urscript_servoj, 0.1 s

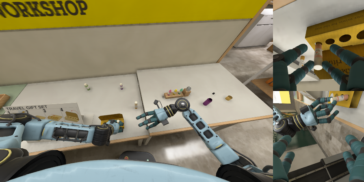R joints 4 33 -27 114 -85 81 -76, 294 -23 1036, -33 85 -41, 15 -38 -91, 99, tips 19 -58 131, 19 58 131, -19 58 131, -19 -58 131. L joints 44 58 -105 133 2 -70 0, 316 150 907, 49 -9 -87, 15 99 -1, 40, tips 19 28 131, 19 -28 131, -19 -16 131, -19 14 130. Torso joints 848. Base. Camera 127 5 1541, 61 4 -79, 7 -100 0
servoj([0.0626, 0.5800, -0.4791, 1.9867, -1.4815, 1.4135, -1.3266]) # right
rq_move(28) # right
set_thumb([0.019, -0.058, 0.131]) # right
set_index([0.019, 0.058, 0.131]) # right
set_middle([-0.019, 0.058, 0.131]) # right
set_ring([-0.019, -0.058, 0.131]) # right
servoj([0.7731, 1.0047, -1.8278, 2.3272, 0.0310, -1.2148, 0.0007]) # left
rq_move(164) # left
set_thumb([0.019, 0.028, 0.131]) # left
set_index([0.019, -0.028, 0.131]) # left
set_middle([-0.019, -0.016, 0.131]) # left
set_ring([-0.019, 0.014, 0.130]) # left
set_torso([0.848])
set_base([0.000, 0.000, 0.0000])

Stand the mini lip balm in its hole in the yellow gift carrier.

rq_move(27) # right
set_thumb([0.019, -0.057, 0.131]) # right
servoj([0.7598, 1.0003, -1.8354, 2.3196, 0.0105, -1.2126, 0.0110]) # left
set_middle([-0.019, -0.003, 0.126]) # left
set_ring([-0.019, 0.001, 0.125]) # left
set_base([0.000, 0.000, -0.0002])
